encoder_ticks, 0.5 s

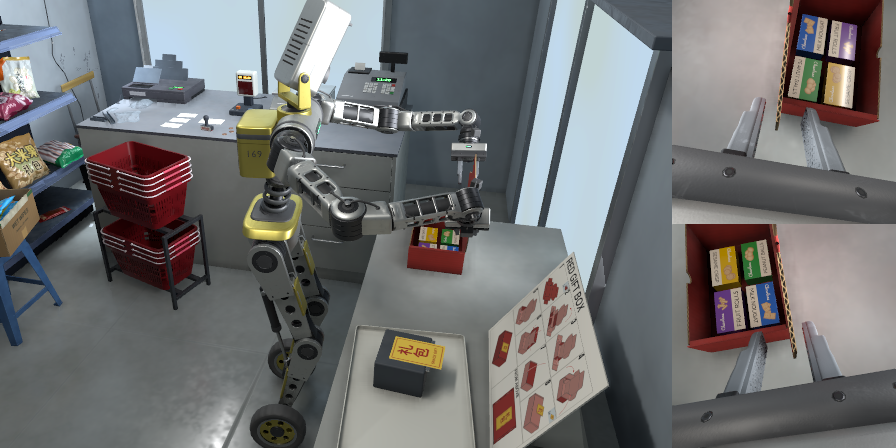R joints 71 54 -63 72 114 -77 -71, 545 -260 1032, 15 66 -74, 99 -13 8, 36. L joints 74 20 -56 52 98 -84 -73, 588 67 1033, -3 -67 -74, -99 13 -8, 36. Torso joints 458. Base. Camera 287 -1617 1801, -6 87 -49, 100 8 1
2853,2661,1327,2871,3340,1170,1235,36,2884,2273,1412,2640,3168,1090,1218,36,458,0,0,2048

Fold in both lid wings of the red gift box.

2853,2662,1327,2872,3340,1170,1235,0,2882,2277,1413,2647,3168,1093,1219,0,458,0,0,2048
